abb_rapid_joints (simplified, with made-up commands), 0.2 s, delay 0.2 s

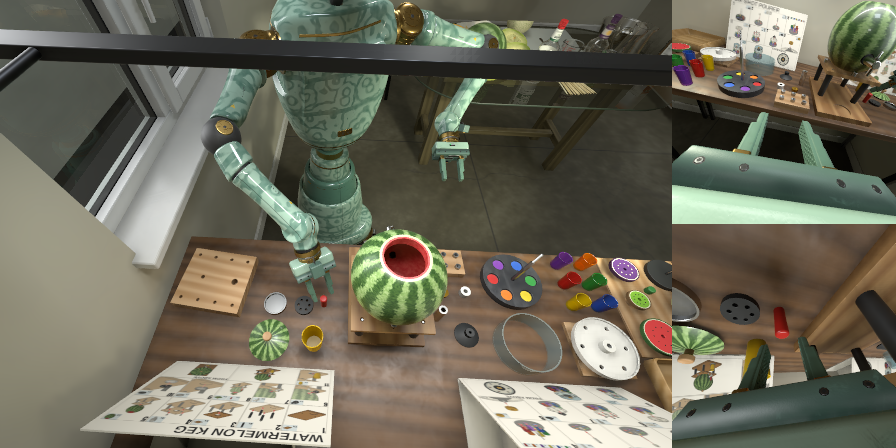R joints 89 38 -116 70 -126 37 -138, 660 -296 78, 57 4 -82, -7 100 -1, 40. L joints 58 72 -96 122 -35 -40 -57, 479 247 146, 87 -39 -31, -42 -91 -2, 44. Torso joints 360. Base. Camera 958 -393 877, -51 23 -83, 40 92 1
T_ROB_R: MoveAbsJ [88.8,37.9,-116.3,70.5,-125.8,36.8,-138.3], v10, fine, tool0;
T_ROB_R: g_MoveTo 39.7;
T_ROB_L: MoveAbsJ [58.1,71.8,-96.5,121.8,-34.5,-39.5,-57.4], v10, fine, tool0;
T_ROB_L: g_MoveTo 44.4;
Set_torso [359.6];
Set_base [0.0,0.0,0.0];

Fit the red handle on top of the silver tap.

T_ROB_R: MoveAbsJ [88.0,37.1,-116.2,68.9,-125.0,36.1,-138.9], v40, fine, tool0;
T_ROB_L: MoveAbsJ [58.1,71.8,-96.5,121.7,-34.6,-39.5,-57.3], v10, fine, tool0;
Set_base [0.1,-0.1,0.0];
